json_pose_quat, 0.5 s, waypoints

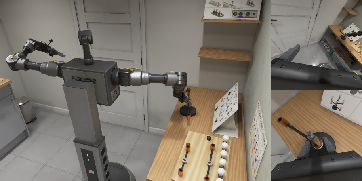R 539 -641 109, 52 -42 -74, -62 -78 0, 45. L 390 507 519, 59 -59 -56, -64 -76 13, 110. Base. Camera -1117 -815 1186, 80 33 -50, 35 -94 -5
{"right": {"position": [0.539, -0.641, 0.109], "rotation": [0.120, 0.881, -0.308, 0.337], "gripper": 0.045}, "left": {"position": [0.390, 0.507, 0.519], "rotation": [0.215, 0.839, -0.273, 0.419], "gripper": 0.110}, "base": [0.000, 0.000, 0.000]}

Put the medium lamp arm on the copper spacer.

{"right": {"position": [0.533, -0.637, 0.117], "gripper": 0.049}, "left": {"position": [0.389, 0.508, 0.519]}}
